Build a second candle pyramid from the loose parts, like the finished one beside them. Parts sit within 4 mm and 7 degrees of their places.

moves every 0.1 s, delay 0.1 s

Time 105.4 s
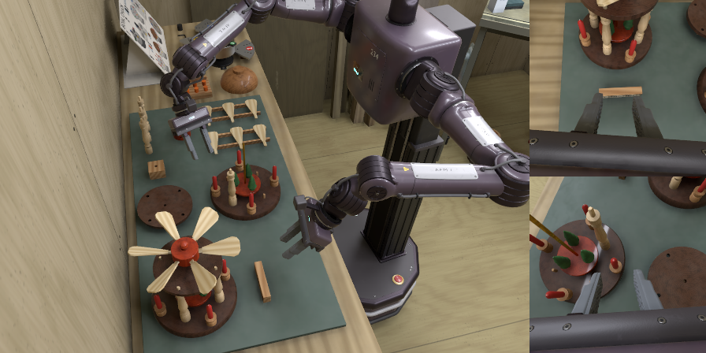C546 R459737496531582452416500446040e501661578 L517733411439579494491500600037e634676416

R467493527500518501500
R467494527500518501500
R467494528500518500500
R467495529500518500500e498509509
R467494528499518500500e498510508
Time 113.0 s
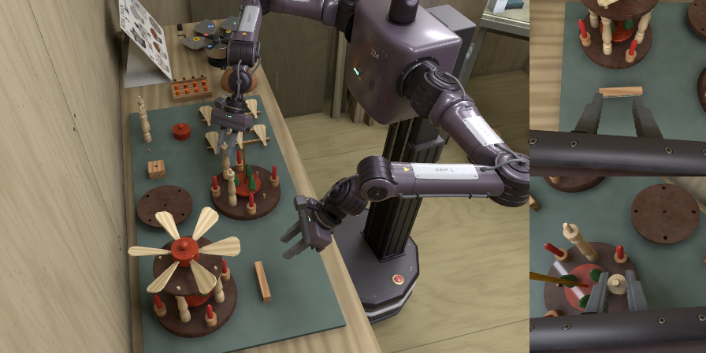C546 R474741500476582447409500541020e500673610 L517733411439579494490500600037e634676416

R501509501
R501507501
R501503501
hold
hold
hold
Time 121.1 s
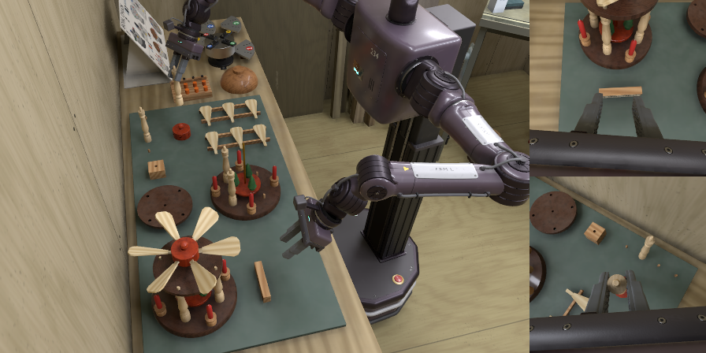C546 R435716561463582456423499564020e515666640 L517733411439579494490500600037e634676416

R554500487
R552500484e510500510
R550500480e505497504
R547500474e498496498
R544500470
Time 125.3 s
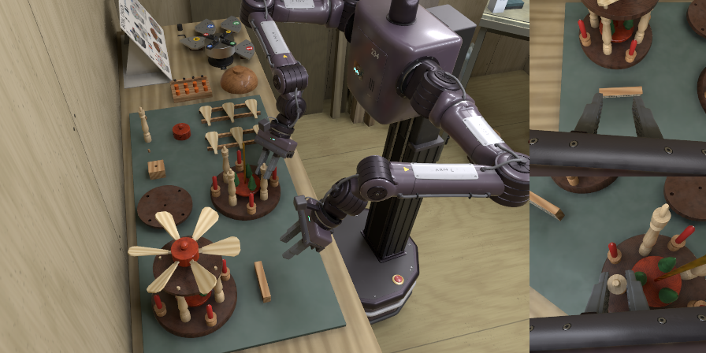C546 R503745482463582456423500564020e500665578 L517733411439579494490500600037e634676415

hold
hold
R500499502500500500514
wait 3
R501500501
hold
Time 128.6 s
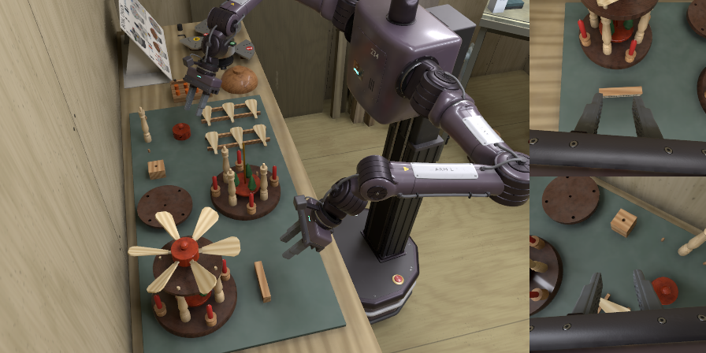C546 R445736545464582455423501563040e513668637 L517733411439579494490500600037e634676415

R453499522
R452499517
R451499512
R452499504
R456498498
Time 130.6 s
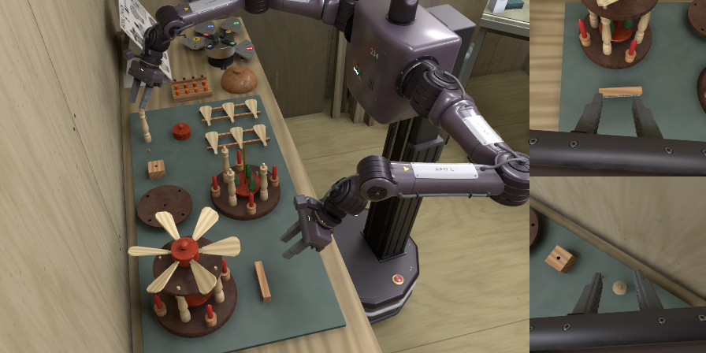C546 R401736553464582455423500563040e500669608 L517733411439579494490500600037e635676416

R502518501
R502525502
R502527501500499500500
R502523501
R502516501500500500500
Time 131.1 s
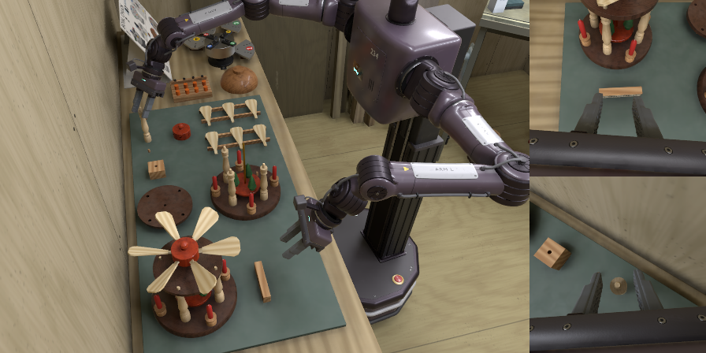C546 R401747553464582455422501563040e499674607 L517733411439579494490500600037e635676416

R501507501
R502502501
hold
R502499501500500500460
hold
hold
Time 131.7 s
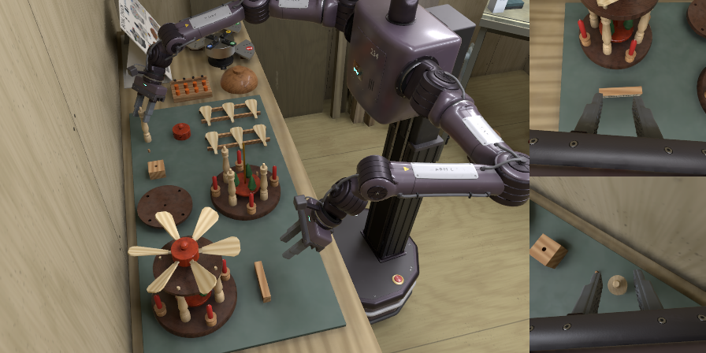C546 R401751553464582455422501563040e499676606 L517733411439579494490500600037e635676416

hold
hold
hold
hold
hold
R502489501
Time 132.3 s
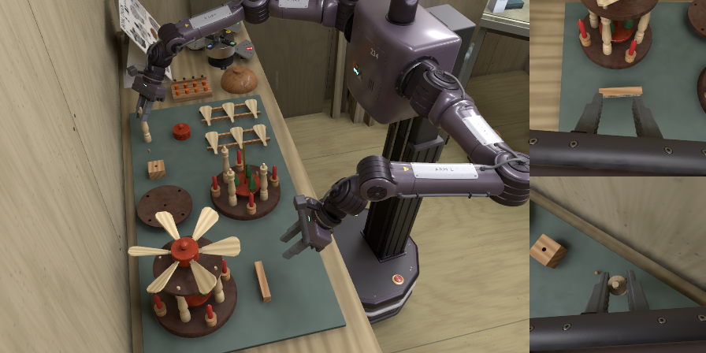C546 R401751553464582455422501563020e499676606 L517733411439579494490500600037e635676416

R502479502
R506473503
R512472504
R525471507
R538473510
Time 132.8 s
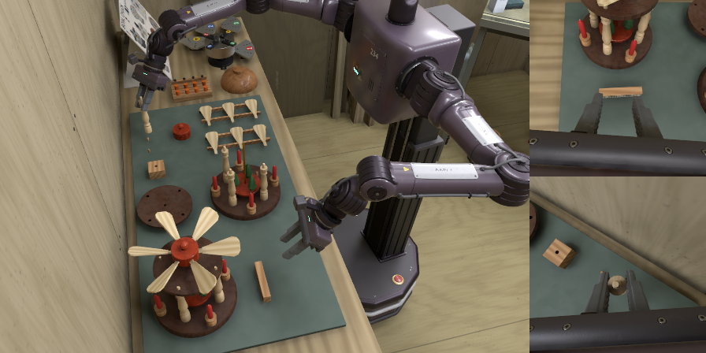C546 R404739554464582455422500563020e500671611 L517733411439579494490500600037e635676416

R547476507
R550479501
R550485494
R550490487e515497522
R550494483e512497516
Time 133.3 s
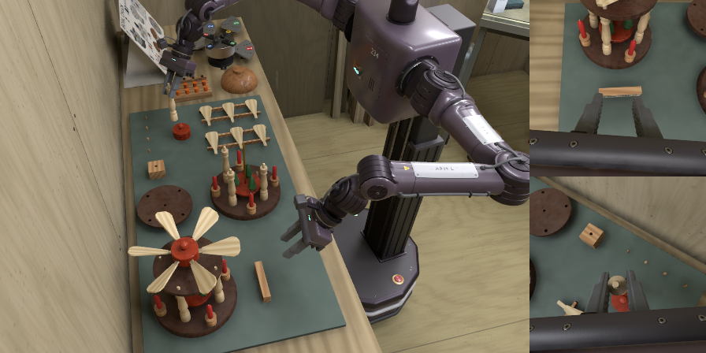C546 R430728555464582455422500563020e511666634 L517732411439579494490500600037e634676416

R549496481e508499510
R549498479e505499506
R548499478
R547499477
R548500477
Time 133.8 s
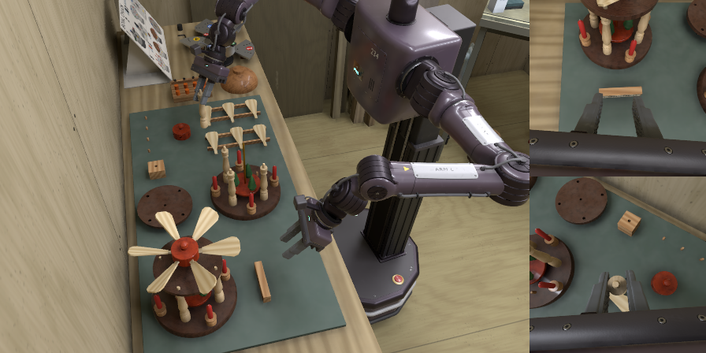C546 R456727543464582455422500563020e516665640 L517732411439579494490500600037e634676415

R548500476
R547501475
R545503474
R543506471e484491474
R539510468e481490466
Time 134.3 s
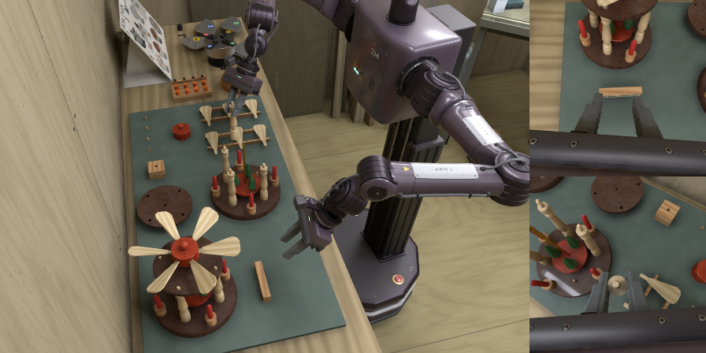C546 R481728529464582455422500563020e512664635 L517733411439579494490500600037e634676415

R534514465
R526518464
R519519465
R514516472
R510511481
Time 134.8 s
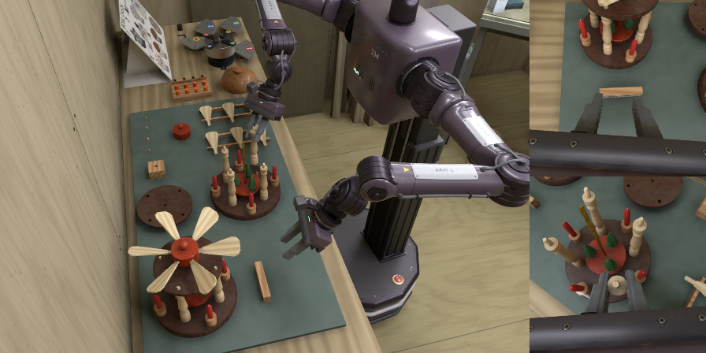C546 R496737510464582456422500563020e502661612 L517733410439579494490500600037e634676415

R505505492
hold
R501499502
hold
hold
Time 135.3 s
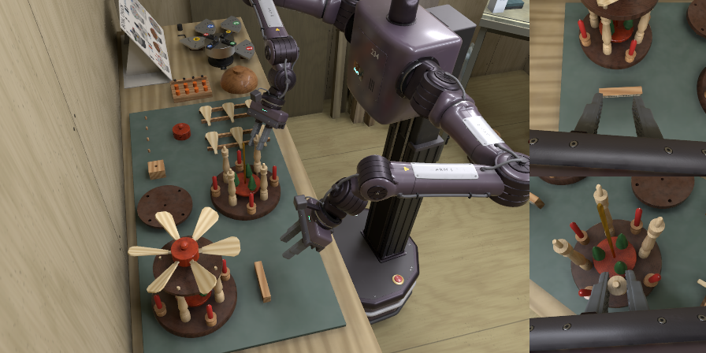C546 R498739506464582455422501563020e500663606 L517732411439579494490500600037e634676415

hold
R500499501
hold
R500499502
hold
hold
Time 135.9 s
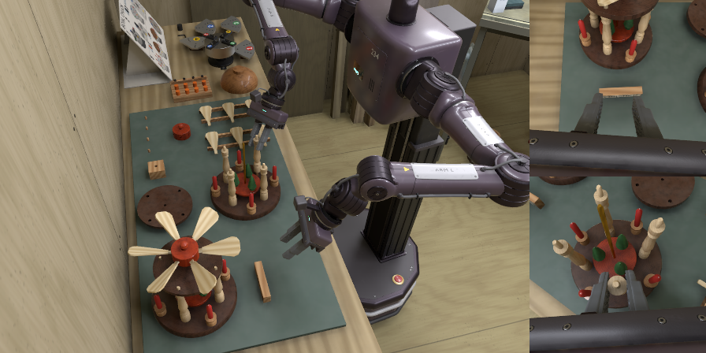C546 R497739506464582455422500563020e500663606 L517733411439579494490500600037e634676415

hold
R500504501
R500508500
R500510501
R500510501
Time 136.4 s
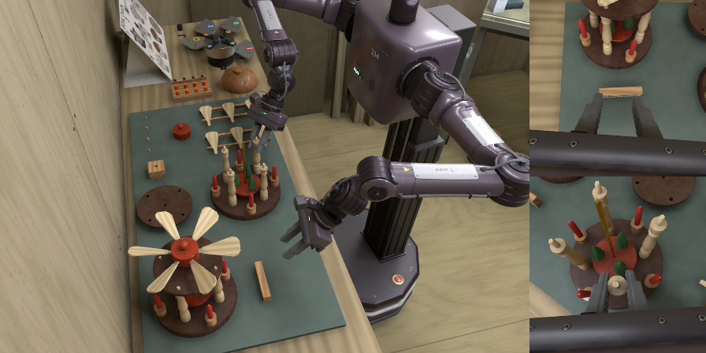C546 R497742505464582455422501563020e500664605 L517733411439579494490500600037e634676415

R501508502
R501507502
hold
R501500501
R501500501
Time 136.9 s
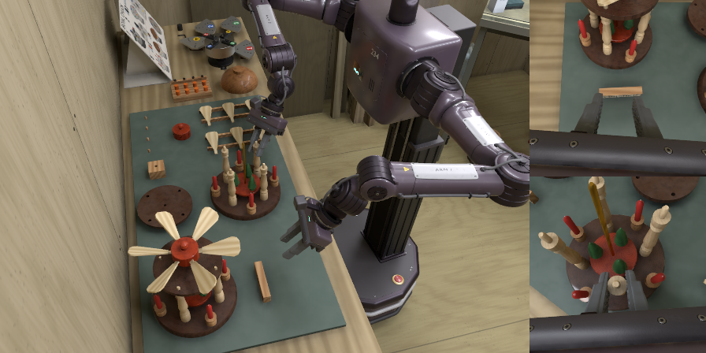C546 R497745506464582455422501563020e499666605 L517733411439579494490500600037e634676415

hold
R501500501500500500514
hold
hold
hold
hold
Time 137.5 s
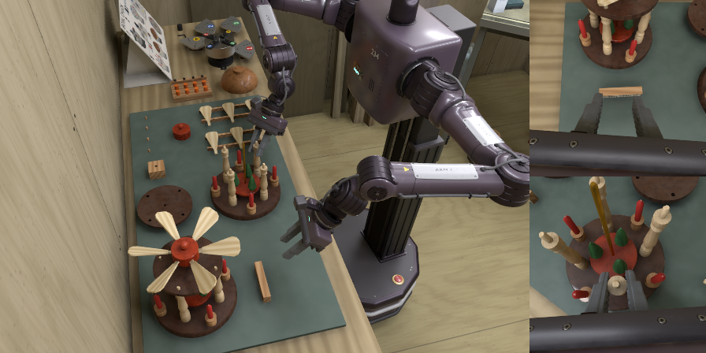C546 R497745506464582456422500563020e499666605 L517733411439579494490500600037e634676415

hold
hold
hold
hold
hold
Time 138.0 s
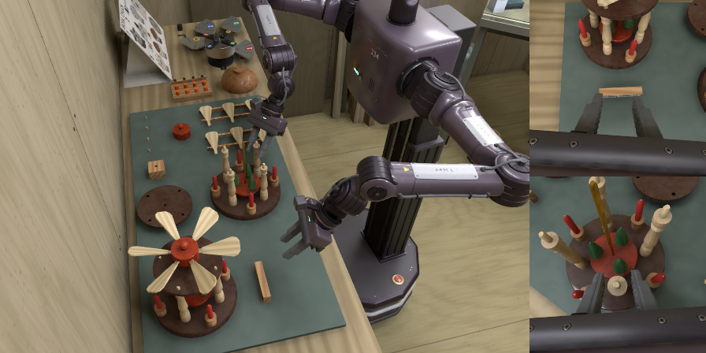C546 R497745506464582455422500563034e499666605 L517733411439579494490500600037e634676415

R506493509e502493506
R512487517500500500496
R514483522499500499500
R508480523498501498500
R490477524494504494500
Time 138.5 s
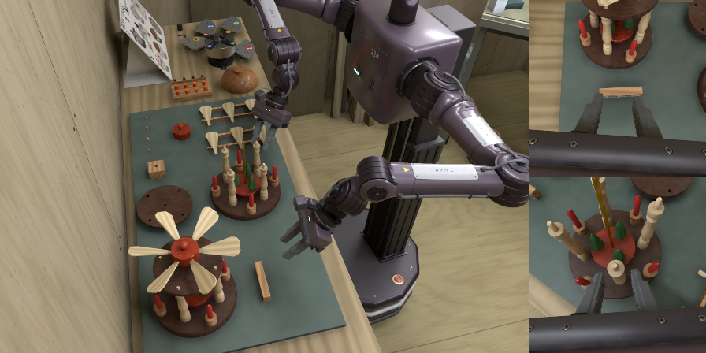C546 R501741511465582455422501563034e501663610 L517733410439579494490500600037e634676415

R471476524491507490500
R460477521489508488500
R457480516488508487500
R455485509488507487500
R452489503488507488500e505506509
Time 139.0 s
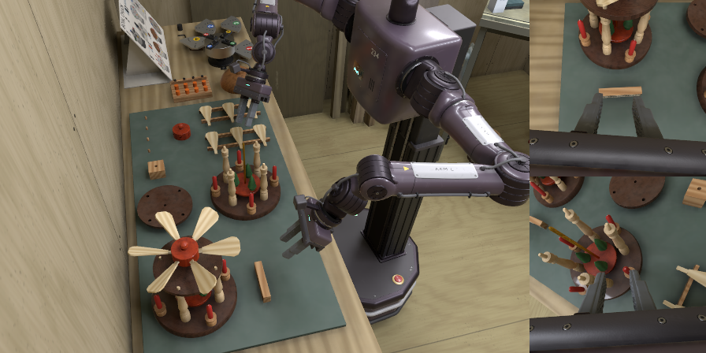C546 R486729522473579445433525569030e511666634 L517732411439579494491500600037e634676415

R450494497488508488500e497505496
R450499493488508487500e491508488
R455507489488508487500e488510484
R460514488488509488500
R466522486489509488500
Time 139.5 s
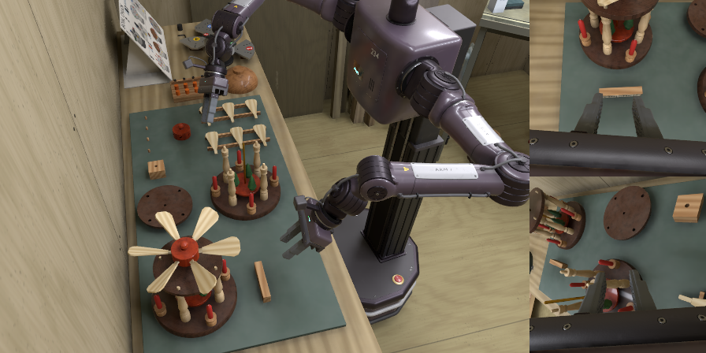C546 R459727520483571431453555568030e509670633 L517733411439579494490500600037e634676415

R471528485488508488500
R477535483488508488500
R481540482488508488500
R483543480488508488500
R485546481488508488500
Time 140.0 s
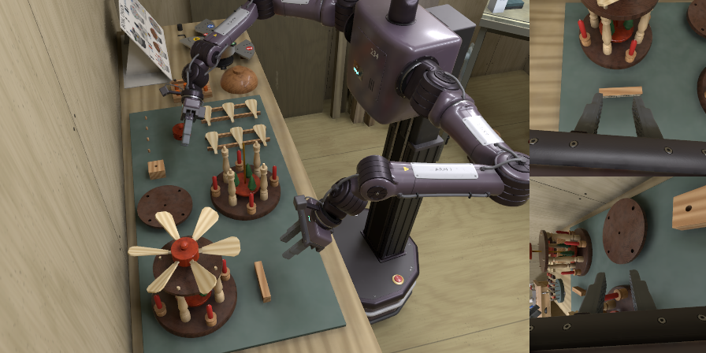C546 R443744511487558419478578559030e504684621 L517733411439579494490500600037e634676416

R487545481489508488500
R488542483490508489500
R491532486492506492500
R495523490494505494500
R498512495
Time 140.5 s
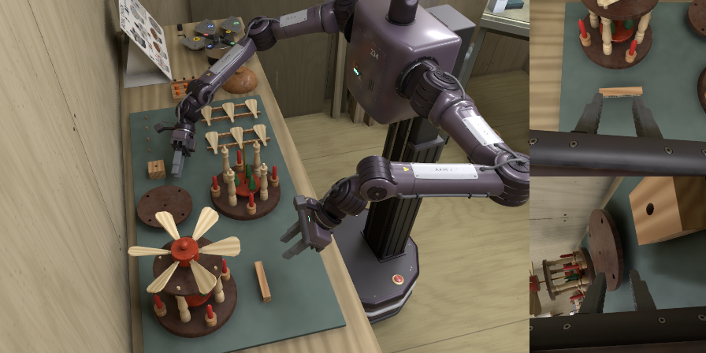C546 R435767501487544411503590544030e503702605 L517733411439579494490500600037e634676416

R501503499499501499500
R501499501
hold
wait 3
R502498501
hold
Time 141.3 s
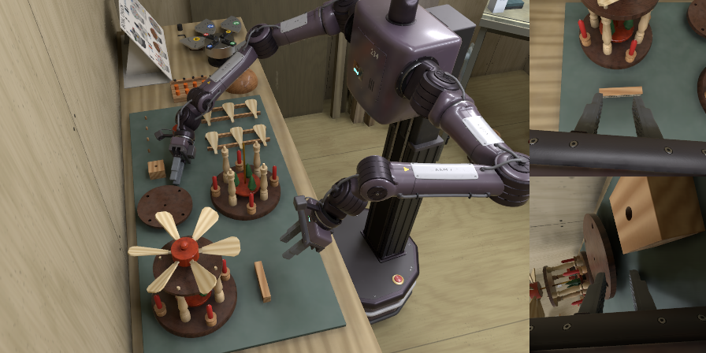C546 R434770499486542410507591542030e504706601 L517733411439579494490500600037e634676416

hold
hold
R500500491
R498500481
R498499478
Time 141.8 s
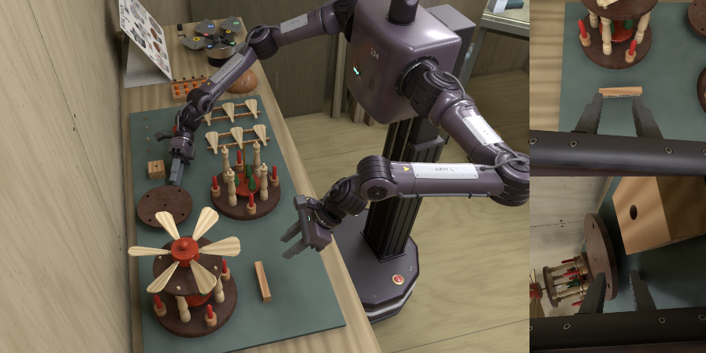C546 R434770497486542410507591541030e504706600 L517733411439579494490500600037e634676416

R498499482
R500499491
R501498499
hold
R501499502500500500486
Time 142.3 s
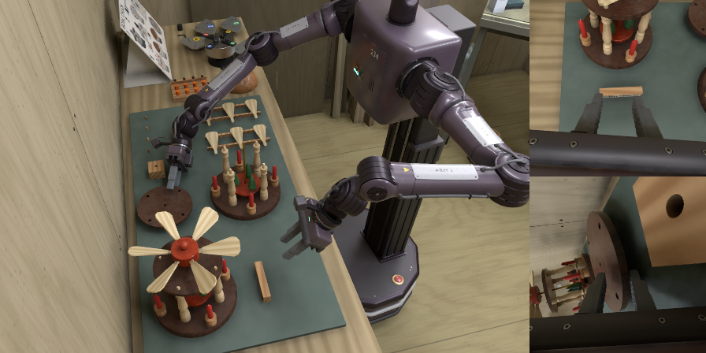C546 R433770490486542410507591542030e504706591 L517733411439579494490500600037e634676416

R501499501
hold
hold
hold
hold
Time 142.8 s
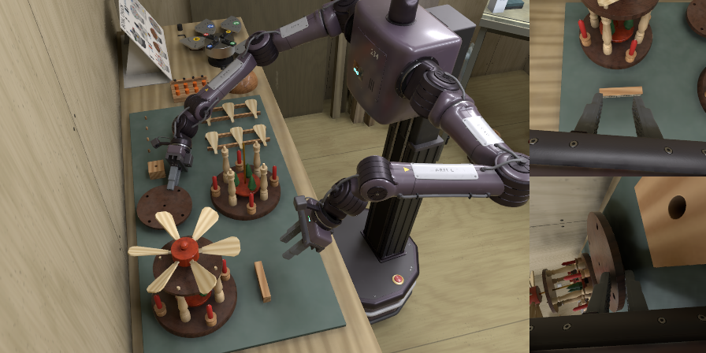C546 R433770490486542410507591541018e504706591 L517733411439579494490500600037e634676416

hold
R502500502500500500500
hold
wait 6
R501494501
R501488500500500500491
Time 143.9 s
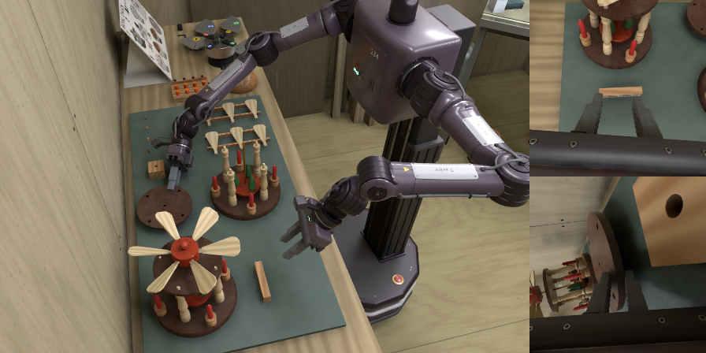C546 R433770490486541410507591541018e504706591 L517733411439579494490500600037e634676416

R501484499498500501491
R500484499496500501492
R500483498494500501484
R501484499493500501500
R502484502492500501500
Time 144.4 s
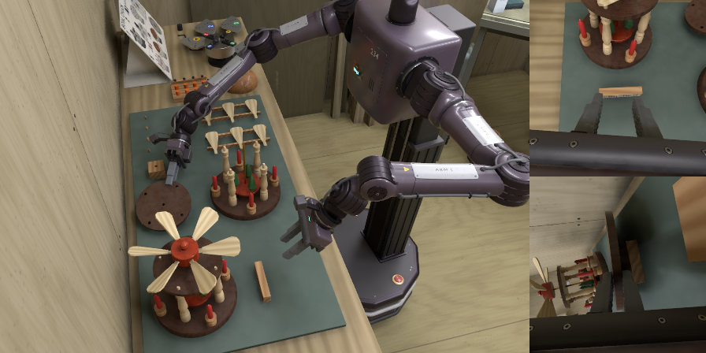C546 R433762488485535408505594535010e503705594 L517733411439579494490500600037e635676416

R501474502489500502500
R501464503485500502500
R504459505483500502500
R513457508484500503500
R523457511486500503500
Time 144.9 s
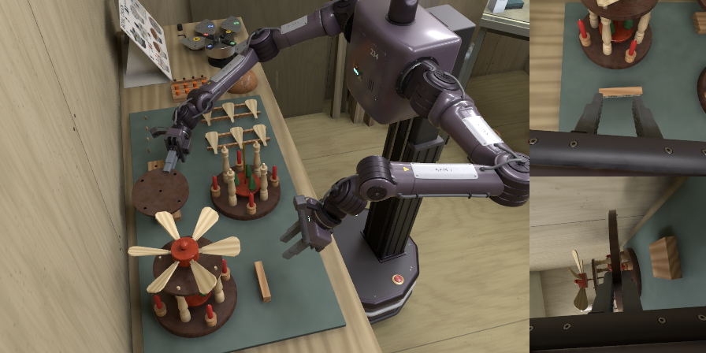C546 R433747489484513402502599513010e505709601 L517733411439579494491500600037e635676416

R533462514491500501500e508498538
R541468516
R546471516
R547472516
R547474515
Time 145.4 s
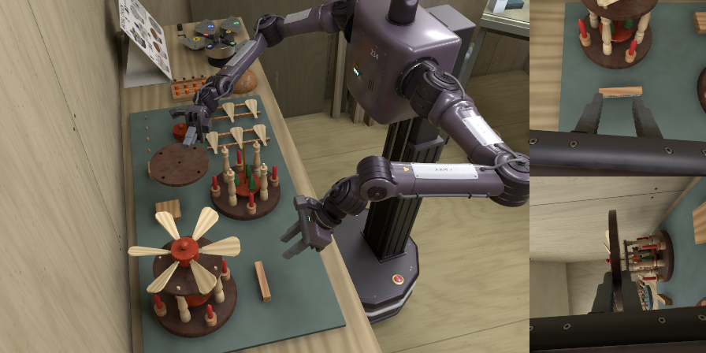C546 R451728496483501401500600501010e511707623 L517733411439579494490500600037e635676416

R547476516
R548478516
R549484517
R548494517
R544503515
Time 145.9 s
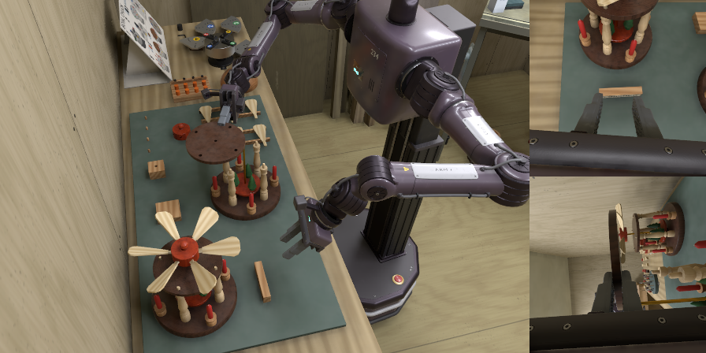C546 R477717505483501401500600501010e521700642 L517733411439579494491500600037e634676415

R535507512
R524507508
R512504505
R504501502
hold
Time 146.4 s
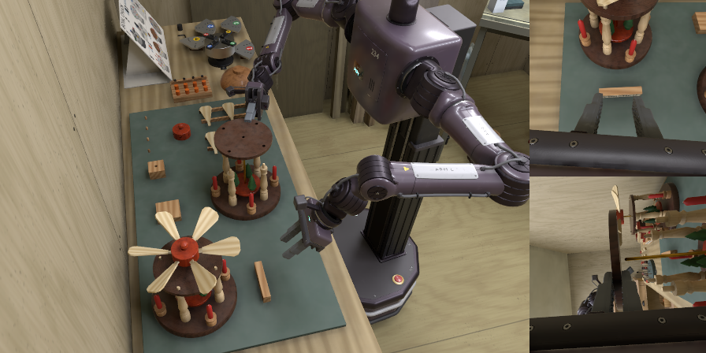C546 R493720510484500401500600500010e527698649 L517733411439579494491500600037e634676415

R501499501499500501500
Re497498498
hold
hold
R500503499499500499500
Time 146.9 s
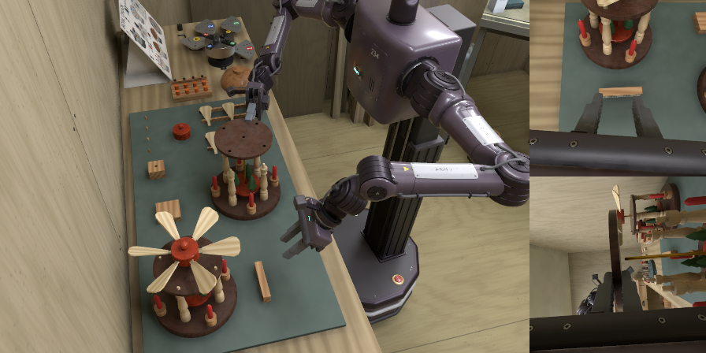C546 R493720510484500401500600500010e527697649 L517733411439579494490500600037e634676415

R500507497
R501510498
R501510500
R501509501
R501508501
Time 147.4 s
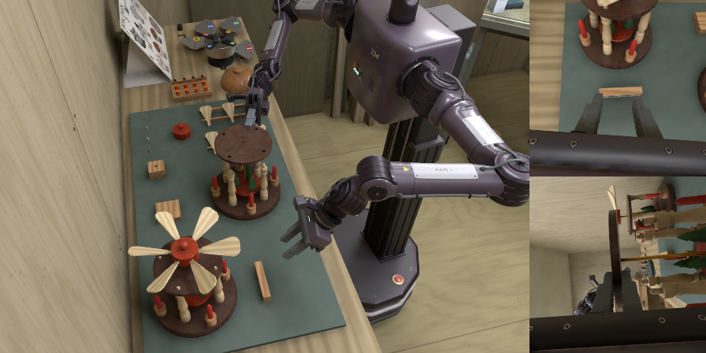C546 R493724509484499401501600499010e526700647 L517733411439579494490500600037e634676415

R501505501
hold
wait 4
R500498501
hold
hold
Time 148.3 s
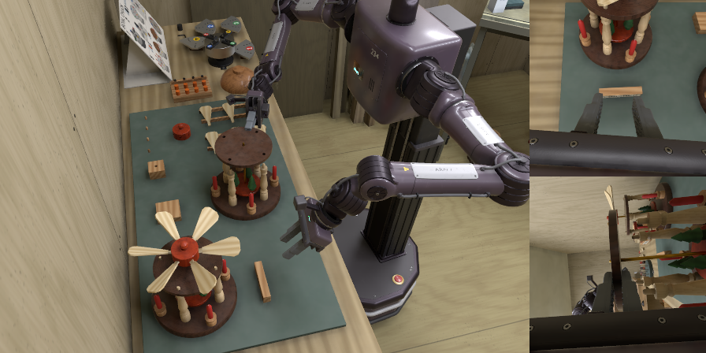C546 R493726509484499401501600499010e526701646 L517733411439579494490500600037e634676415

hold
R501506501
R502512501499499500500
R502514501
R501512501500500500500
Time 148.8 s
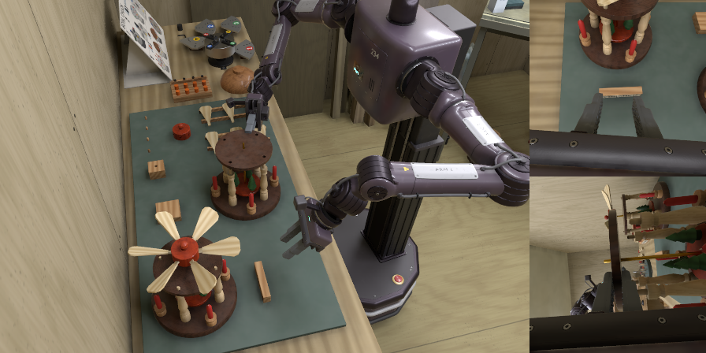C546 R493730509485499401501600499010e526702646 L517733411439579494490500600037e634676415

R500511501
R501511501
R501511501
R501509501
R501504501
